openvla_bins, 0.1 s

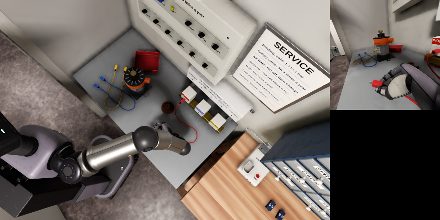R -61 101 1119, -82 12 56, 5 -96 27, 3, tips 13 27 105, 14 49 106, 5 37 55, -8 34 50. Base. Camera 1154, 1 -27 -96

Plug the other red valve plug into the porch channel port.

128 128 128 128 129 133 0 128 128 128 128 128 128 128 128 128 128 128 128 128 128 128
